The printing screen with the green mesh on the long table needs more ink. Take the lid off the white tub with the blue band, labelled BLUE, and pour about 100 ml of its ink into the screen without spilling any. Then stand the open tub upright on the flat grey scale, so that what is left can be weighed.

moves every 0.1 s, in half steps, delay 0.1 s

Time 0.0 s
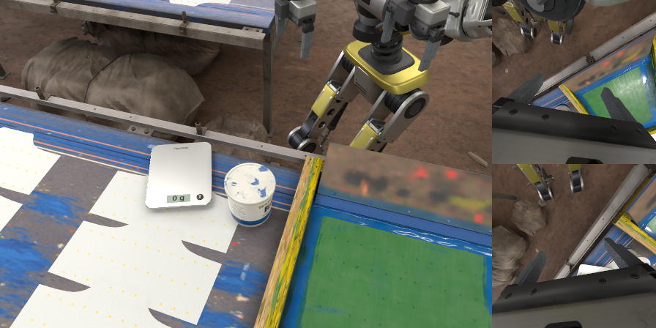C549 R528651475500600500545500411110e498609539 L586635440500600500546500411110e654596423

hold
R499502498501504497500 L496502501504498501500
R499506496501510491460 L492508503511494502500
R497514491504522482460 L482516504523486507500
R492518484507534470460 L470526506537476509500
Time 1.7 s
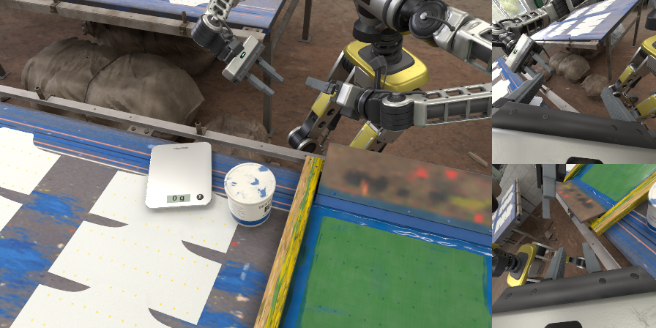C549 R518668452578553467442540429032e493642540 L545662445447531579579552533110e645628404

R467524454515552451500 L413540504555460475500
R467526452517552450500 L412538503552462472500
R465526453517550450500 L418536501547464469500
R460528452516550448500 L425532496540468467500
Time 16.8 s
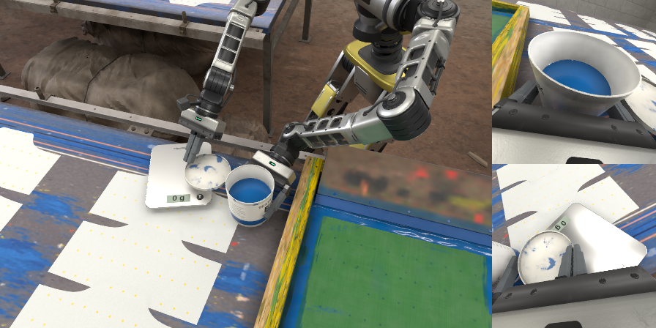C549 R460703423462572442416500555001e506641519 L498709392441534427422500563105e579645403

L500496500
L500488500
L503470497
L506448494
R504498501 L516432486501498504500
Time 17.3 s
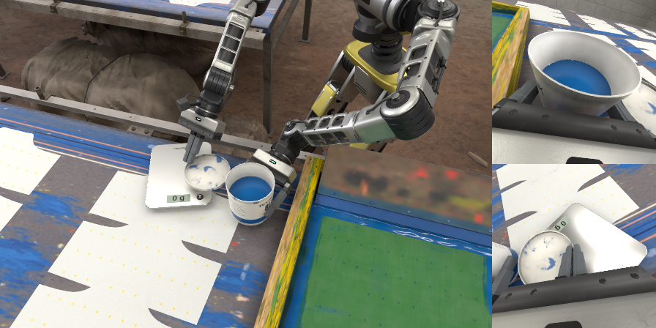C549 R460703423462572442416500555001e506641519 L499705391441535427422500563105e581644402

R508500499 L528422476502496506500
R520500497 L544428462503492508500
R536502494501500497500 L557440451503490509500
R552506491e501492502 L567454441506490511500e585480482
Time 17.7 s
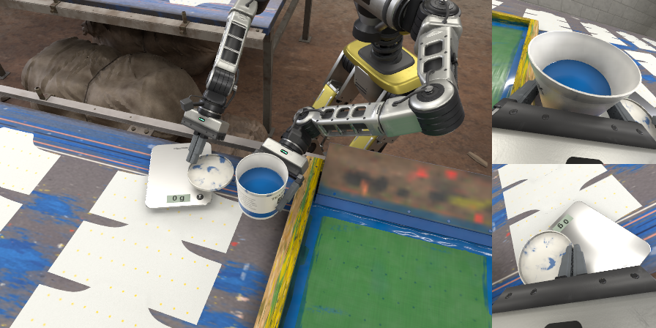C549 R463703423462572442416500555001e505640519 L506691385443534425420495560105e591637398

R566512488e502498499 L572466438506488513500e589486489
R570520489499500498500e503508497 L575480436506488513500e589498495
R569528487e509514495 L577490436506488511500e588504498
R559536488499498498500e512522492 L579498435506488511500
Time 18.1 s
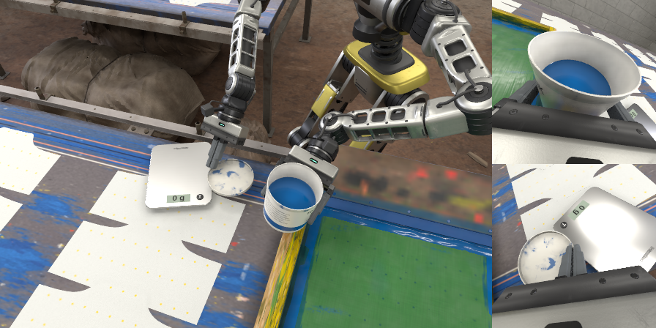C549 R477706420463573442416501555001e506639519 L522685371446534423416485552105e611634395

R548538492499498498500e510534492 L577504436506488513500
R530532496501500497500 L574508437506488511500
R516524499 L565510444503490509500
R506514500 L551508457503492508500
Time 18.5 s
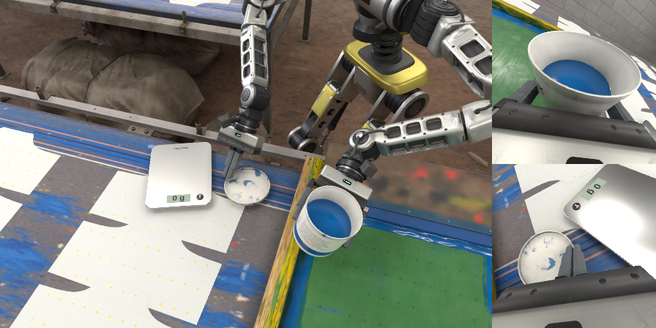C549 R485714418464573442416502554001e508645517 L538687357450533420413476544105e628636397

R502508499500500500518 L535506473502494506500
R500504500 L517502488
R501500502 L505500496
R501492502
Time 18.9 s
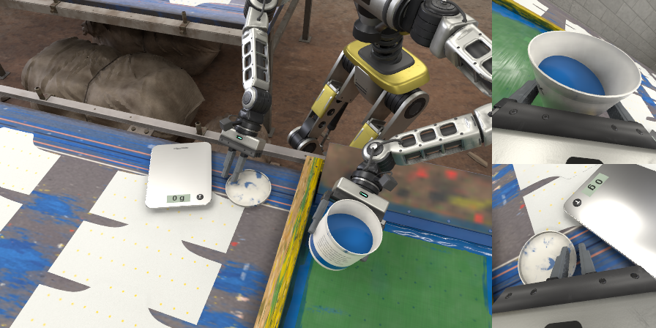C549 R486715418464573442416502554019e509647516 L545688352452533419413472541105e635637399

R501484502
R501478504
R502478506 L501496502
R501482504
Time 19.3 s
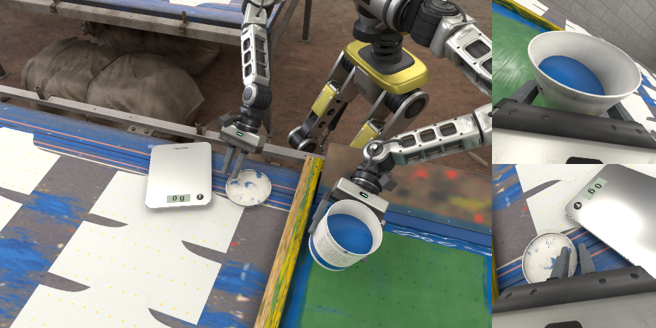C549 R486712419464573442416502554019e508644517 L545688352452533419413473541105e635637399

R501488502
hold
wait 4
L501496502
hold
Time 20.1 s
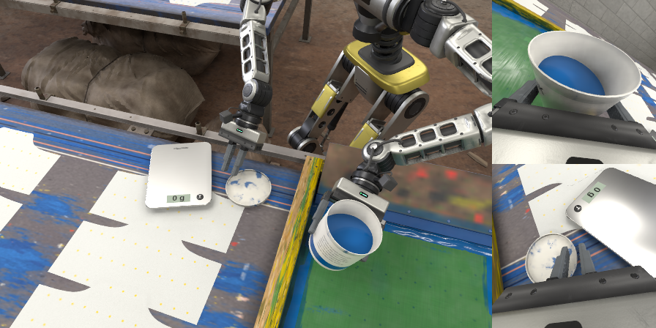C549 R486710419464573442416502554019e507642518 L545688352452533419413473541105e635637399

hold
R502486506 L499496503501500504500
R500472513498498501500 L497496503503500508500
R496452527498496501500 L495498504506500513500
R493440542500496500500 L493500504508500518500
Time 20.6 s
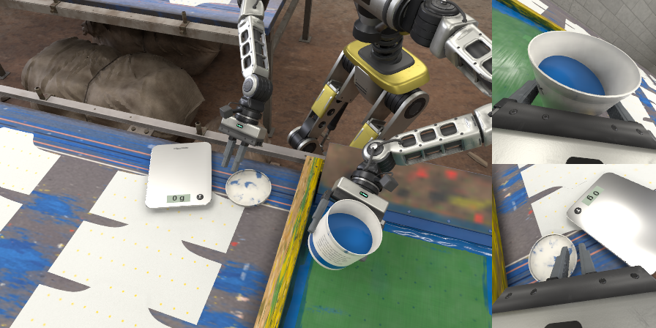C549 R487706421465573441416502554019e505640519 L544688352451532419414469540105e635637399

R488430559501494502500 L491502505510500522500
R483430573501492502500 L491502505511500526500
R476436584500492500500e459438590 L491502505511500526500
R472444590500494500500e466444594 L494504506511500526500
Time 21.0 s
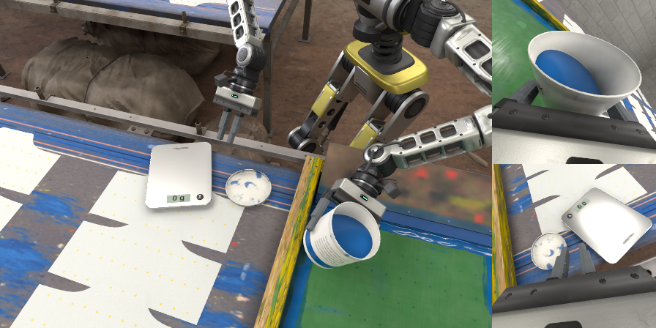C549 R484691434467572440413501550019e496629533 L542689353445530422421451537105e635637399

R468450593500494500500e472454598 L494504506511500526500
R465456596500492500500e479464600 L493504504511500526500
R464460599500492500500e487468604 L495500504513500525500
R464464599500494500500 L499498503512500523500
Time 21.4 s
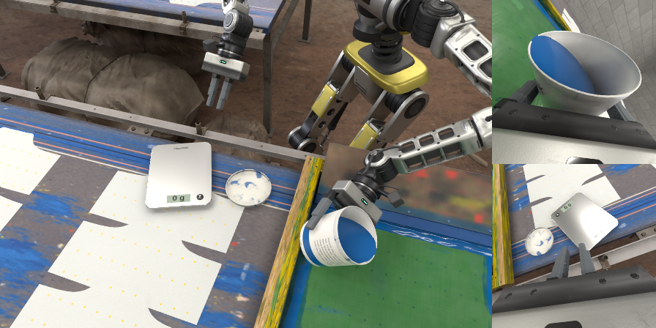C549 R476681454469572438411501545019e490618554 L541691354440525425432433532105e634638399

R463468597503494501500 L500496500509498520500
R463472595503492501500 L500498500505500515500
R468476581500494500500e512490585 L498494501503500509500
R477482563500496500500e513492563
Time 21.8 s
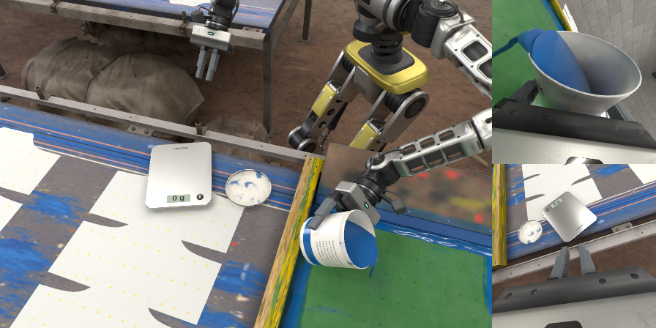C549 R469674475472572437409500541019e490614576 L540691354436522426442423527105e634638399

R486490539 L501496502
R492496520500498500500
R496500508
L501498502499500503500
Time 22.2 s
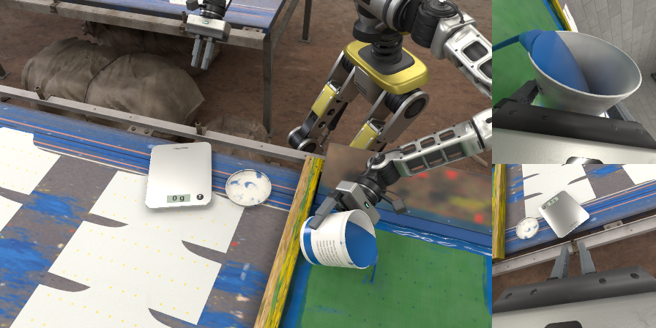C549 R466672482473572436408500539019e492613586 L540691354437522426443422526105e635638399

hold
L500498500500500500500
hold
hold
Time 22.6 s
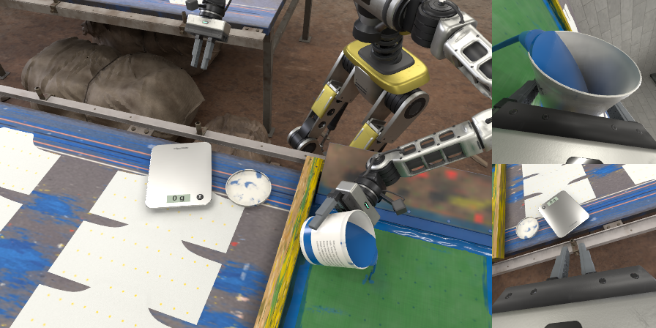C549 R466672482473572436408500539019e492614586 L540691354436521426443422526105e635638399

hold
hold
hold
hold
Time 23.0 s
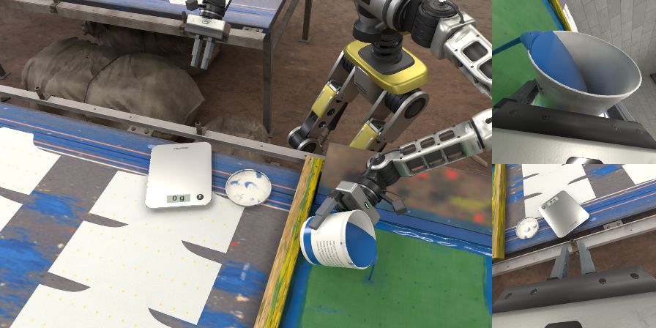C549 R466672482473572436408500539019e492614586 L540691354436521426443422526105e635638399

hold
hold
hold
hold
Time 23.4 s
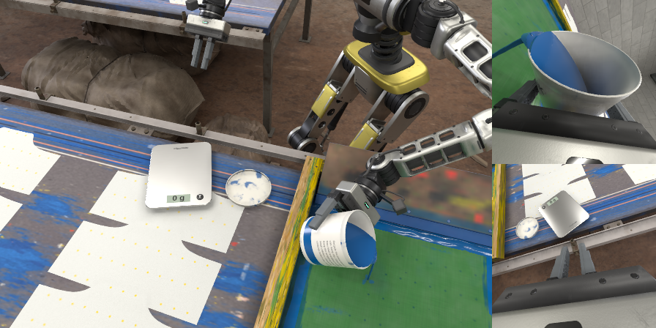C549 R466672482473572436408500539019e492614586 L540691354436521426443422526105e635638399

hold
hold
hold
L501498502497500497500
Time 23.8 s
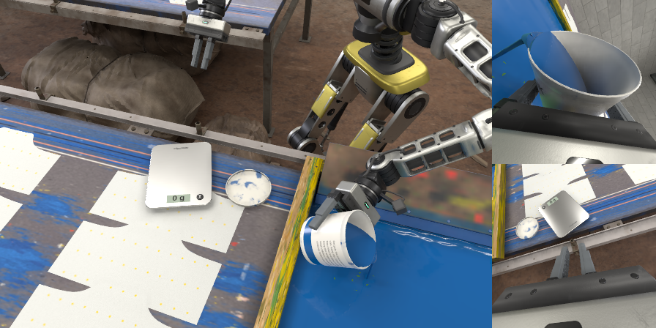C549 R466672482473572436408500539019e492614586 L540691354436521426443422526105e635638399

L503498501495500491500
L503498501493500486500
L502496499490500478500
L504494499487500473500
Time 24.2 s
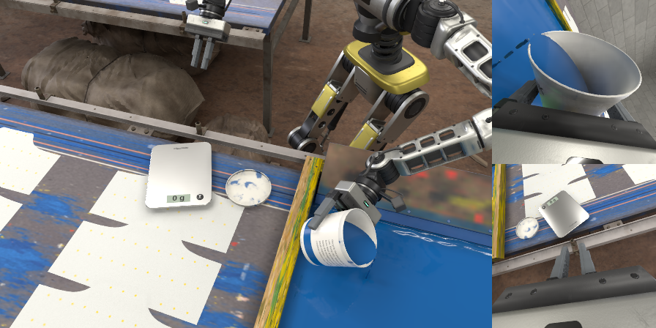C549 R466672482473572436408500539019e492614586 L541691354438524425437428529105e635638399

L506492498486500471500
L508490497486500471500
L508488497485500469500
L509488497483500470500
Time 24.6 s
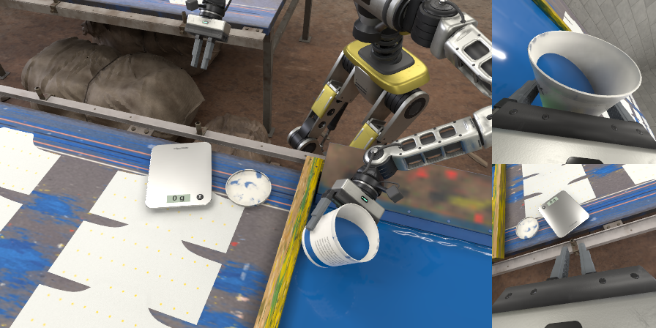C549 R466672482473572436408500539019e492614586 L542690353444529422423447535105e635638399

L511490494484500472500
L511492494487502473500
L509494497490500478500
L508496497492500484500
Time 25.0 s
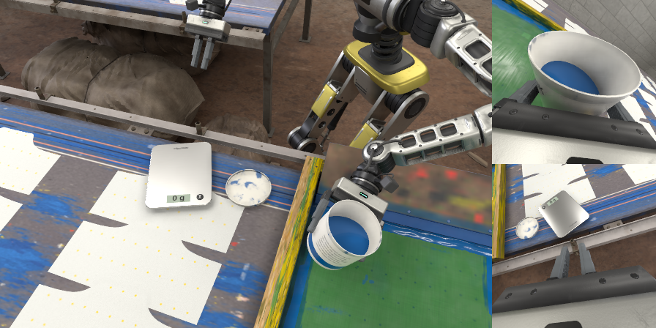C549 R466672482473572436408500539019e492614586 L544688352451533419414469540105e635637399

L504496499495500491500
L504496499497500497500
hold
L501498502
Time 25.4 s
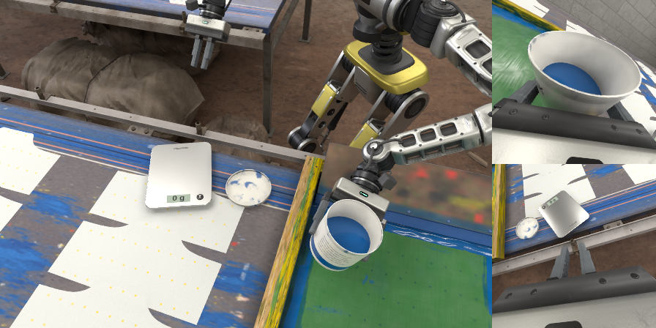C549 R466672482473572436408500539019e492614586 L545688352453533418412475541105e635637399

hold
hold
L490496508497502499500
L477492519497504499500
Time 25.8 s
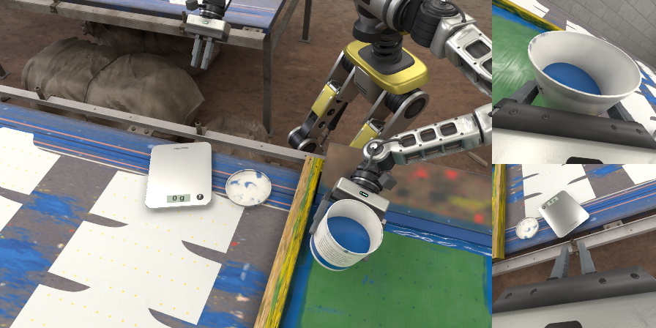C549 R466672482473572436408500539019e492614586 L545688352453533418412476541105e635637399

L455488534497510497500
L438486547496512495500
L420484557496516495500
L412486564494518496500
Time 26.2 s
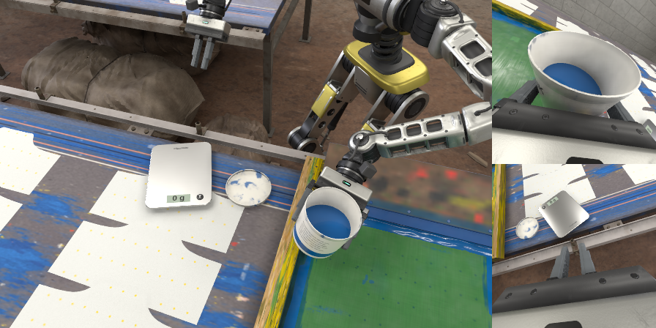C549 R466672482473572436408500539019e492614586 L534686360448533421415479548105e629637397

L409488567494518496500e420492489
L409490567494518496500e418492494
L409490567494518496500e415492499
L411496568496518495500
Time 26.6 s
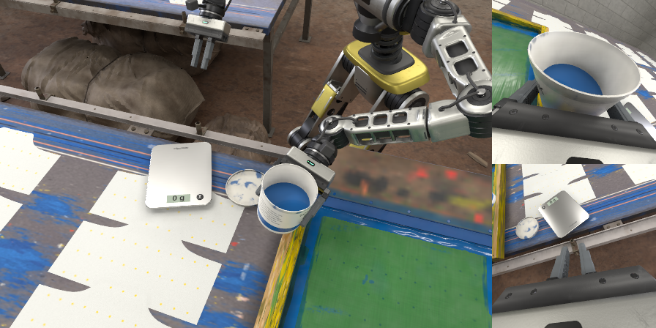C549 R466672482473572436408500539019e492613586 L514685374439532428421485560105e612636395

L411496566494518496500
L411498568494518494500
L409500569494518494500
L409502569496518495500e416498526
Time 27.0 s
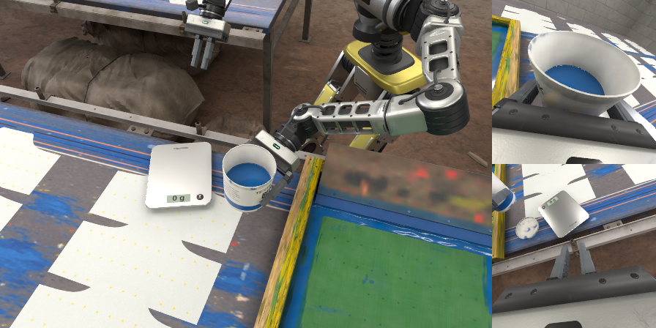C549 R466672482473572436408500539019e492613586 L494684389431532435429491570105e594636397

L411506568496520495500e422496531
L411508566494520496500
L413514566494518496500
L413518568494516496500
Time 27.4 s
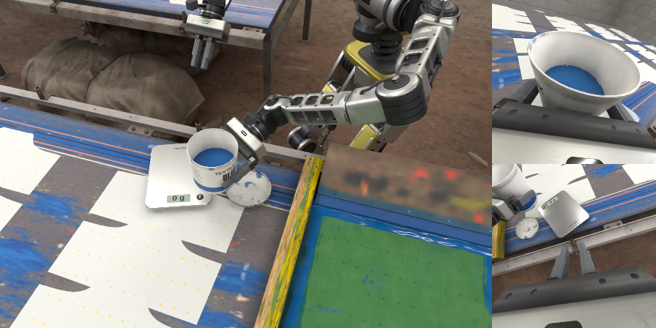C549 R466672482473572436408500539019e492614586 L474687403424533444440496580105e576636404

L416526564496514495500
L421532561497510497500
L436542549
L452548538500502500500
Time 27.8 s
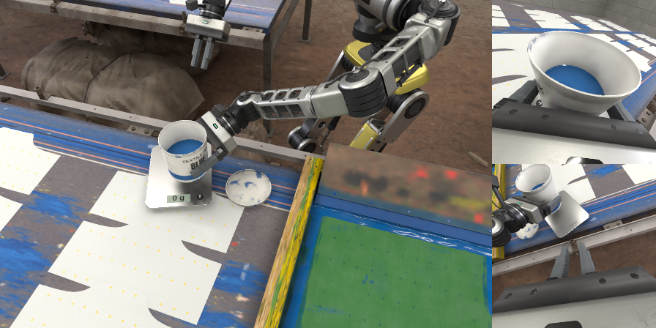C549 R466672482473572436408500539019e492614586 L456694417420534450447500585105e560641416

L471544520
L486534509
L496522501
L500512500
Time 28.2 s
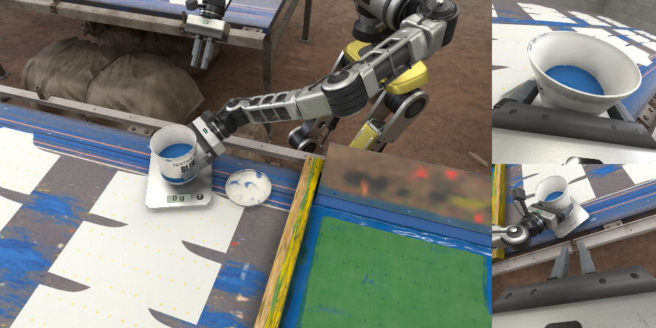C549 R466672482473572436408500539019e492614586 L450703421420534450447500585105e553649425

L502504499
hold
L502498499
hold
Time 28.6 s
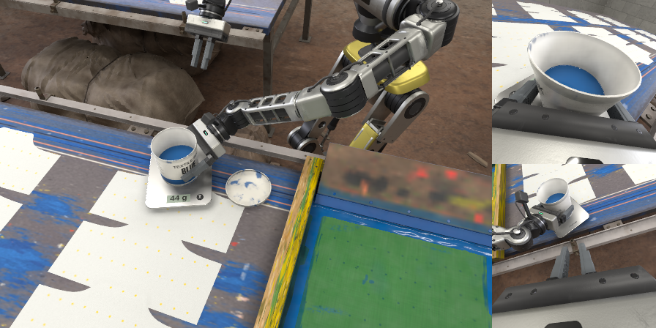C549 R466672482473572436408500539019e492614586 L450704421420534450447500585105e553650426

hold
hold
hold
L501500497
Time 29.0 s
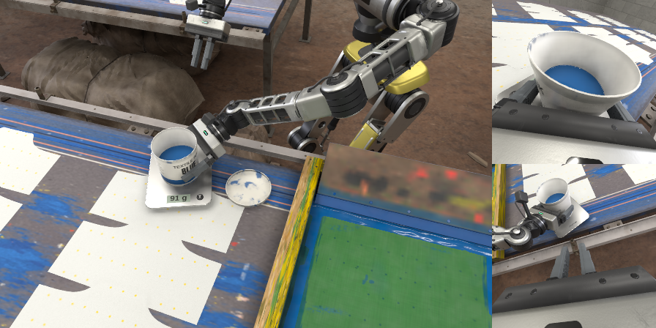C549 R466672482473572436408500539019e492614586 L450704421420534450447500585105e553650425

hold
L502500499
hold
hold
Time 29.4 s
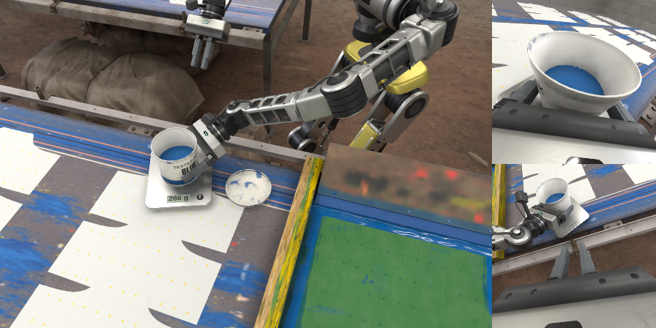C549 R466672482473572436408500539019e492614586 L450704421420534450447500585105e553651425

hold
L500500500500500500510
L503500501
L505502502e496492501
